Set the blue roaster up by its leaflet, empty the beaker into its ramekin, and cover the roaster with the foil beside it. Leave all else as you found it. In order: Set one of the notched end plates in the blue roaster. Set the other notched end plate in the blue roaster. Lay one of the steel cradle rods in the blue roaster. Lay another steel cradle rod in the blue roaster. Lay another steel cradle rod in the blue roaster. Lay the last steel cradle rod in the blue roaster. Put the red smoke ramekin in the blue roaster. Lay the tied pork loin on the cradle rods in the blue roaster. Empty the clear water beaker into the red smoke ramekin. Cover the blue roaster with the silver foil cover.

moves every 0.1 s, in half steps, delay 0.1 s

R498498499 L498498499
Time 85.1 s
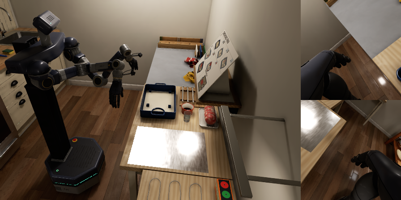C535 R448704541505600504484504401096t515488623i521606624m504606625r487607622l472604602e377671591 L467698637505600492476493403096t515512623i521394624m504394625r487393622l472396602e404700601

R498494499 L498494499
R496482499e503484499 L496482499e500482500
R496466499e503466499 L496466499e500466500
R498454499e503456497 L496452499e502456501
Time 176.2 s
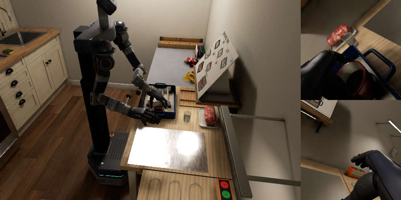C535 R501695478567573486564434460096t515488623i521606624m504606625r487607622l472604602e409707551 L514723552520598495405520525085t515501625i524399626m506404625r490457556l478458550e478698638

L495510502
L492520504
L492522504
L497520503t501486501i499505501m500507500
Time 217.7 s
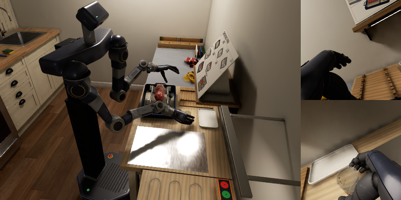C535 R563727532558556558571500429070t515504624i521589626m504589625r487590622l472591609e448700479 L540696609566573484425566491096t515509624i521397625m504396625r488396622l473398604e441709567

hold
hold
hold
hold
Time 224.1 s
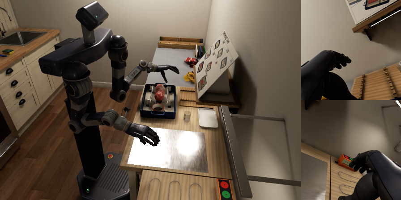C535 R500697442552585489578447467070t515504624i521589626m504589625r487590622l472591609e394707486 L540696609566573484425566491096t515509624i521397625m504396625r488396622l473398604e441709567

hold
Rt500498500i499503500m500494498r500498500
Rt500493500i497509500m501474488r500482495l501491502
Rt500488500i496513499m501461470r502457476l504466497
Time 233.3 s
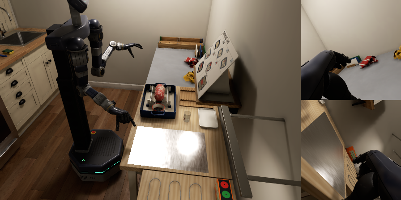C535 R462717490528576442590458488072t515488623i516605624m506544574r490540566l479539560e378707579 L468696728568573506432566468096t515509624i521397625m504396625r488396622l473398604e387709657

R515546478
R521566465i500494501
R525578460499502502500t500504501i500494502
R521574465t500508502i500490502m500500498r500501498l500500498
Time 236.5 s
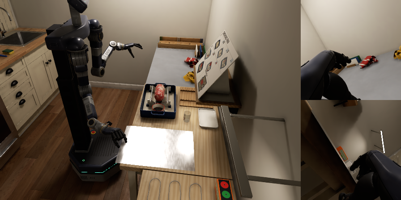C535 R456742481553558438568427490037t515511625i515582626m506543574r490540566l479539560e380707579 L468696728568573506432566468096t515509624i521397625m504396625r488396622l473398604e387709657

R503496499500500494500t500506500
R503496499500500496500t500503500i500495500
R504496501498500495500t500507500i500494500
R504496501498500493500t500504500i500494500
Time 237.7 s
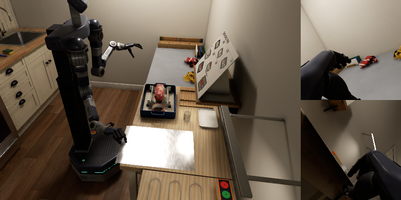C535 R459740481560549437558419492009t515529624i515562625m506543574r490540566l479539560e381708577 L468696728568573506432566468096t515509624i521397625m504396625r488396622l473398604e387709657

R501494498t499503500i500496500m500501500r499500500l501500500
R502496501i500497501m500500501r500500501
R502494501t500502501m500500501r500500501l500500501
Rt500503500
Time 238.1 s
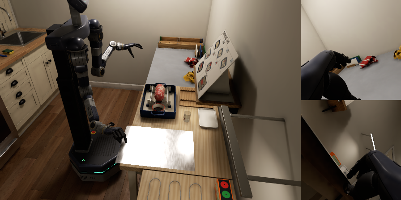C535 R460739481560548437557418492003t515532624i516558626m506544574r490540566l479539560e381708577 L468696728568573506432566468096t515509624i521397625m504396625r488396622l473398604e387709657

Rt500504501
Rt501503499i501494498
Rt500502500i500500499
Ri500500501
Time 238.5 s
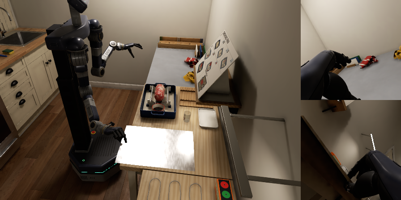C535 R460738481560548437557418492000t515537624i516554625m506544574r490540566l478539560e381708577 L468696728568573506432566468096t515509624i521397625m504396625r488396622l473398604e387709657

R500498500t500503500i500498501
R500496500t500504500i501495500
R500496500t500504500i501493498
Rt500504500i501494498
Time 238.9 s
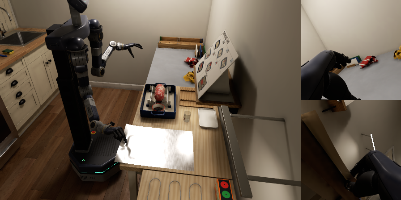C535 R460738481560548437557418492000t515539624i516553626m506544574r490540566l478539560e381708577 L468696728568573506432566468096t515509624i521397625m504396625r488396622l473398604e387709657

Rt500505500
Rt500506500i500498500
Rt501507498i501495499
Rt501511496i502489497m500500497r500500498l501501498
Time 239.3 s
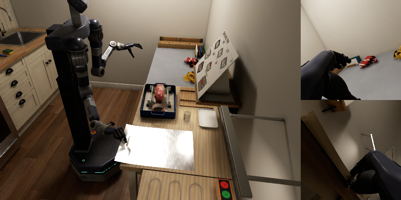C535 R460738481560548437557418492000t515540626i516554626m506544574r490540566l478539560e381708577 L468696728568573506432566468096t515509624i521397625m504396625r488396622l473398604e387709657

Rt502515494i503485494r500500497
Ri502486495m500500497r500500497l501500497
Rm500500497r500500497l500500497
Rm500500497r500500497
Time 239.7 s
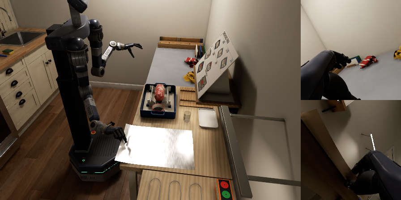C535 R460738481560548437557418492000t515540625i517552626m506544571r490540563l479540557e381708577 L468696728568573506432566468096t515509624i521397625m504396625r488396622l473398604e387709657

Rm500500497r500500497l500500498
Rm500500497r500500497l501501498
Rm500500497l501501498
Rm500500497r500501497l500501498
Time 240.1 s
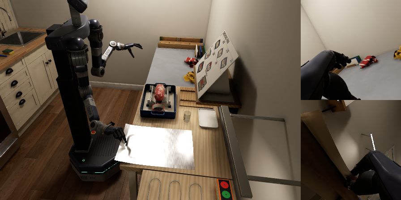C535 R460738481560548437557418492000t515539625i517551626m506544567r490540559l479540554e381708577 L468696728568573506432566468096t515509624i521397625m504396625r488396622l473398604e387709657

Rm500500497l500500498
Rm500501498l500501498
Rr499501499l500501499
Rm500501499
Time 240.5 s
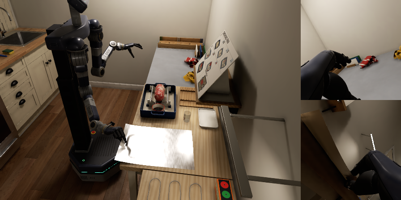C535 R460738481560548437557418492000t515539625i517551626m506544563r490541557l479541551e381708577 L468696728568573506432566468096t515509624i521397625m504396625r488396622l473398604e387709657

Rr500502499
hold
hold
hold
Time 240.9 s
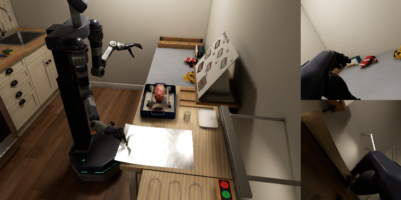C535 R460738481560548437557418492000t515539625i517551626m506545563r490543556l478542551e381708577 L468696728568573506432566468096t515509624i521397625m504396625r488396622l473398604e387709657

hold
hold
hold
R503474499500498504500
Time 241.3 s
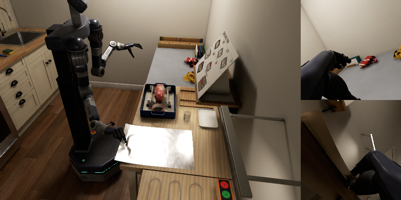C535 R460738481560548437557418492000t515539625i517551626m506545563r490543556l478542551e381708577 L468696728568573506432566468096t515509624i521397625m504396625r488396622l473398604e387709657

R510448497501498509500
R511432498501498513500
R513428500501498513500
R515424499501498513500
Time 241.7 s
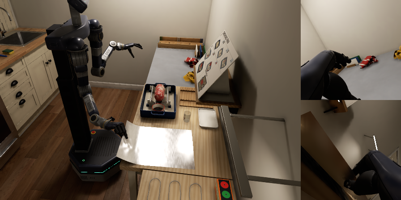C535 R463727481557554438564423492000t515539625i517551626m506545563r490543556l478542551e380707578 L468696728568573506432566468096t515509624i521397625m504396625r488396622l473398604e387709657

R520422497501498513500
R527418497502498511500
R531418497502500511500
R534416495502500511500
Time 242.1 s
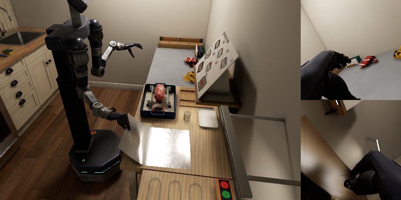C535 R468709480553560439571430493000t515540625i517551626m506545563r490543556l478542551e379708575 L468696728568573506432566468096t515509624i521397625m504396625r488396622l473398604e387709657

R537412497501500513500
R537410497501500513500
R536406494503500514500
R536404496503500514500e556492401
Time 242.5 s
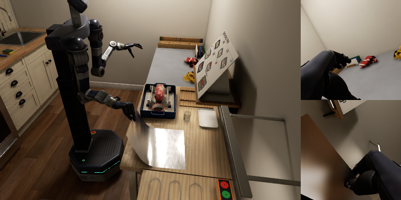C535 R477690480547565440578437492000t514540625i517552626m506545563r490543556l478542551e385710562 L468696728568573506432566468096t515509624i521397625m504396625r488396622l473398604e387709657

R531400497502498511500
R527398497500494511500t502515495
R525396501501488509500
R518396503501484509500
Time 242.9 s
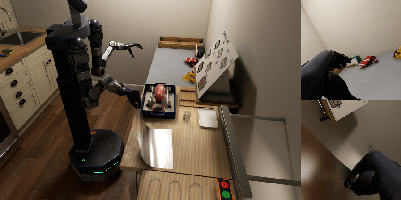C535 R484668479542570442583445495000t514540625i517552626m506545563r490543556l478542551e399706540 L468696728568573506432566468096t515509624i521397625m504396625r488396622l473398604e387709657

R514396503501482509500
R513394505499482508500
R514394507500482506500
R514406514500478506500
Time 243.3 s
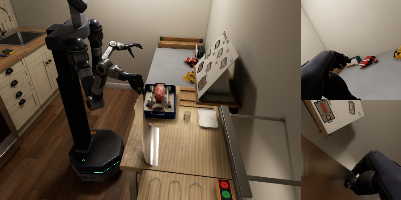C535 R488645480545573448587451506000t514540625i517552626m506545563r490543556l478542551e413692519 L468696728568573506432566468096t515509624i521397625m504396625r488396622l473398604e387709657

R516428527498470510500
R518452539497466509500
R517472545497466509500
R517482547497466509500
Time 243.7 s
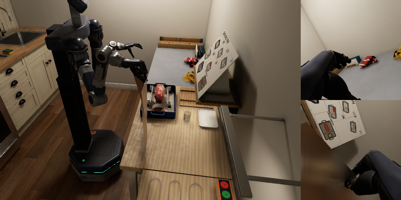C535 R492631487550575458586457526000t513540625i517551626m506545563r490543556l478542551e422675508 L468696728568573506432566468096t515509624i521397625m504396625r488396622l473398604e387709657

R517484547497464507500
R517486545495464507500
R517488540493466508500
R516490536493466508500
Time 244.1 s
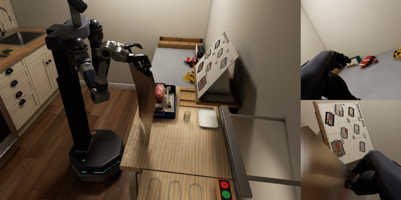C535 R497628497555578469579464550000t513540625i517551625m506545563r490543556l478542551e426669506 L468696728568573506432566468096t515509624i521397625m504396625r488396622l473398604e387709657

R517494530492466505500
R516498525489466502500
R517500523488466504500i502488495
R518498521488466504500
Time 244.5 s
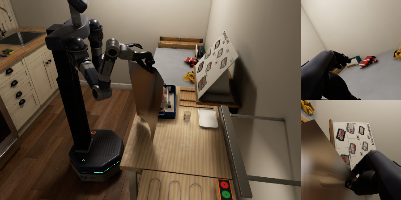C535 R501628504559578478564472572000t512540625i517550625m506545563r490543556l478542551e430664505 L468696728568573506432566468096t515509624i521397625m504396625r488396622l473398604e387709657

R517498523488466504500
R517498523489466502500
R517498523489466502500
R514498520488470504500e511470498
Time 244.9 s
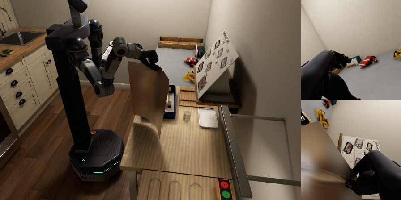C535 R506628509561578487543481588000t512541625i517551625m506545563r490543556l478542551e433658506 L468696728568573506432566468096t515509624i521397625m504396625r488396622l473398604e387709657

R511498517490476503500
R507498511496484500500
hold
hold
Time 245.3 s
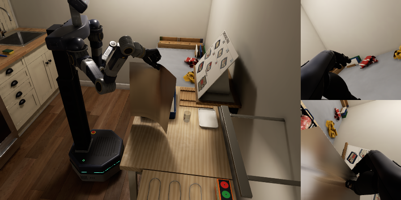C535 R508628512562578492529487595000t511541625i517551625m506545563r490543556l478542551e436653506 L468696728568573506432566468096t515509624i521397625m504396625r488396622l473398604e387710657

hold
hold
hold
R497498503
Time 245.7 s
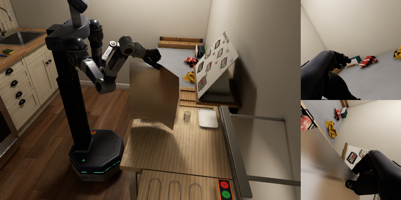C535 R508628512562578492529487595000t511541625i517551625m506545563r490543556l478542551e436653506 L468696728568573506432566468096t515509624i521397625m504396625r488396622l473398604e387710657

hold
hold
hold
hold
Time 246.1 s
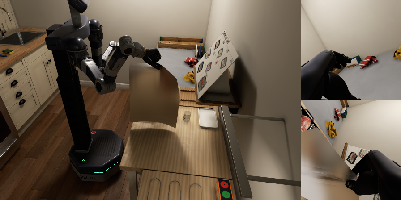C535 R508627512562578492529487595000t511541625i517551625m506545563r490543556l478542551e436653506 L468696728568573506432566468096t515509624i521397625m504396625r488396622l473398604e387710657

hold
hold
hold
hold
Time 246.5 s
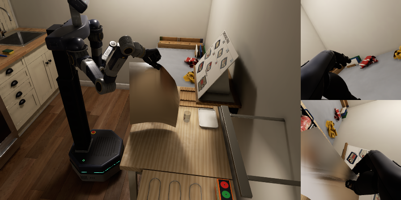C535 R508627512562578492529487595000t511541625i517551625m506545563r490543556l478542551e436653506 L468696728568573506432566468096t515509624i521397625m504396625r488396622l473398604e387710657

hold
hold
hold
hold
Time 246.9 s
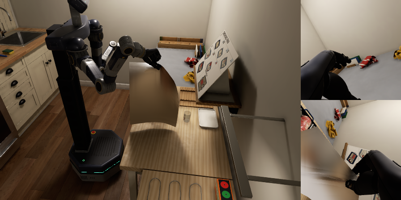C535 R508627512562578492529487595000t511541625i517551625m506545563r490543556l478542551e436653506 L468696728568573506432566468096t515509624i521397625m504396625r488396622l473398604e387710657

hold
hold
hold
hold
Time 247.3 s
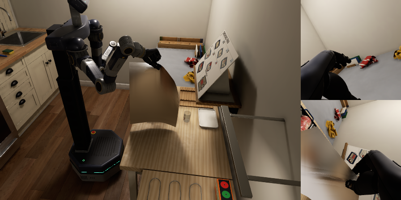C535 R508627512562578492529487595000t511541625i517551625m506545563r490543556l478542551e436653506 L468696728568573506432566468096t515509624i521397625m504396625r488396622l473398604e387710657

hold
hold
hold
hold
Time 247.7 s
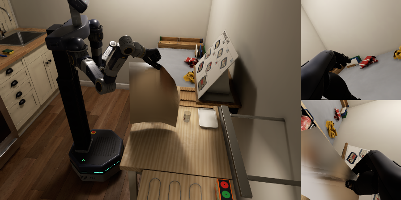C535 R508627512562578492529487595000t511541625i517551625m506545563r490543556l478542551e436653506 L468696728568573506432566468096t515509624i521397625m504396625r488396622l473398604e387710657

hold
hold
hold
hold
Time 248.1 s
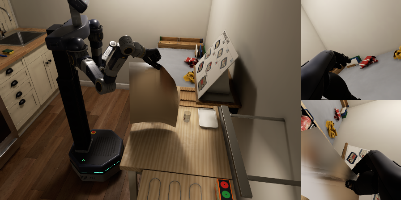C535 R508627512562578492529487595000t511541625i517551625m506545563r490543556l478542551e436653506 L468696728568573506432566468096t515509624i521397625m504396625r488396622l473398604e387710657

hold
hold
hold
hold
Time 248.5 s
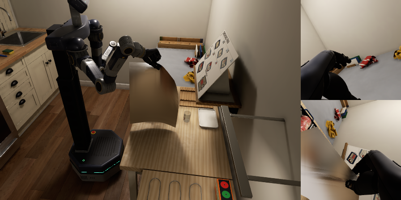C535 R508627512562578492529487595000t512541625i517551625m506545563r490543556l478542551e436653506 L468696728568573506432566468096t515509624i521397625m504396625r488396622l473398604e387710657

hold
hold
hold
hold
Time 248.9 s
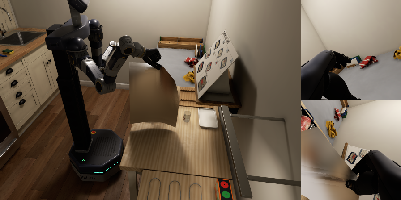C535 R508627512562578492529487595000t511541625i517551625m506545563r490543556l478542551e436653506 L468696728568573506432566468096t515509624i521397625m504396625r488396622l473398604e387710657

hold
hold
hold
hold
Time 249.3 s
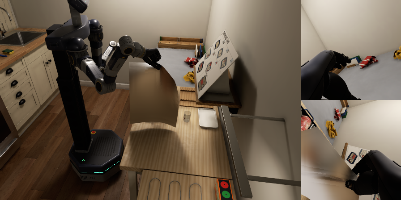C535 R508627512562578492529487595000t512541625i517551625m506545563r490543556l478542551e436653506 L468696728568573506432566468096t515509624i521397625m504396625r488396622l473398604e387710657

hold
hold
hold
hold
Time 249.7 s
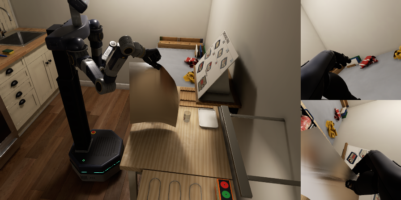C535 R508627512562578492529487595000t511541625i517551625m506545563r490543556l478542551e436653506 L468696728568573506432566468096t515509624i521397625m504396625r488396622l473398604e387710657

hold
hold
hold
hold
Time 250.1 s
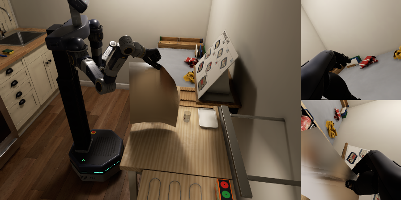C535 R508627512562578492529487595000t512541625i517551625m506545563r490543556l478542551e436653506 L468696728568573506432566468096t515509624i521397625m504396625r488396622l473398604e387710657

hold
hold
hold
hold
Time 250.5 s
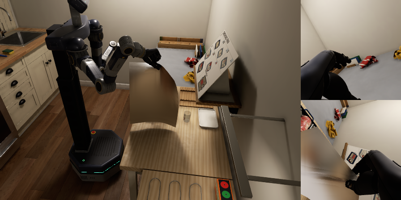C535 R508627512562578492529487595000t512541625i517551625m506545563r490543556l478542551e436653506 L468696728568573506432566468096t515509624i521397625m504396625r488396622l473398604e387710657

hold
hold
hold
hold
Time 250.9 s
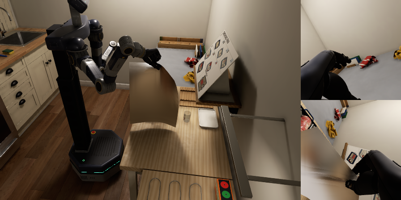C535 R508627512562578492529487595000t512541625i517551625m506545563r490543556l478542551e436653506 L468696728568573506432566468096t515509624i521397625m504396625r488396622l473398604e387710657

hold
hold
hold
hold
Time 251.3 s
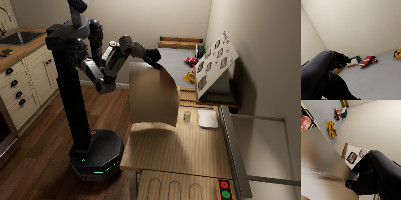C535 R508627512562578492529487595000t512541625i517551625m506545563r490543556l478542551e436653506 L468696728568573506432566468096t515509624i521397625m504396625r488396622l473398604e387710657

hold
hold
hold
hold
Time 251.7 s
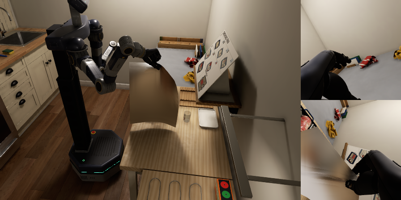C535 R508627512562578492529487595000t512541625i517551625m506545563r490543556l478542551e436653506 L468696728568573506432566468096t515509624i521397625m504396625r488396622l473398604e387710657

hold
hold
hold
hold
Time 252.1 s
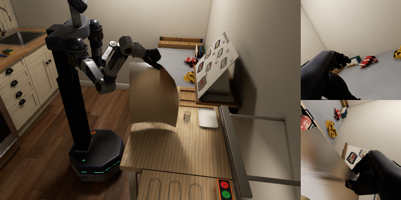C535 R508627512562578492529487595000t512541625i517551625m506545563r490543556l478542551e436653506 L468696728568573506432566468096t515509624i521397625m504396625r488396622l473398604e387710657

hold
hold
hold
hold
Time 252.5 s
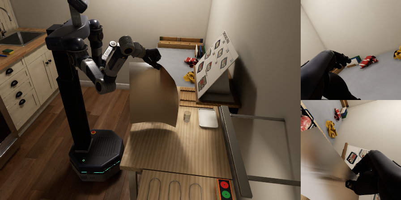C535 R508627512562578492529487595000t512541625i517551625m506545563r490543556l478542551e436653506 L468696728568573506432566468096t515509624i521397625m504396625r488396622l473398604e387710657

hold
hold
hold
hold
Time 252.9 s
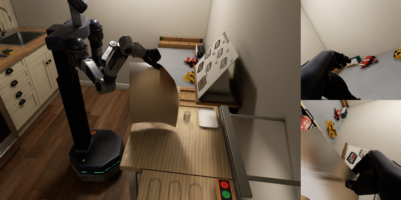C535 R508627512562578492529487595000t512541625i517551625m506545563r490543556l478542551e436653506 L468696728568573506432566468096t515509624i521397625m504396625r488396622l473398604e387710657

hold
R498498527497500501500e492498493
R501500556496500500500e497500497
R503504572494500500500
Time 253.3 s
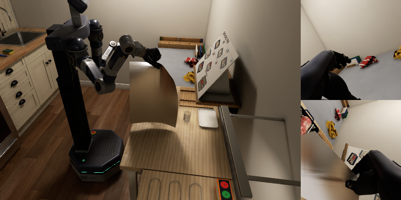C535 R508627516561579491529488595000t511541625i517551625m506545563r490543556l478542551e435652505 L468695728568573506432566468096t515509624i521397625m504396625r488396622l473398604e387710657

R506506581494500500500
R507512584491500501500
R505516583491500501500
R504522581489498500500
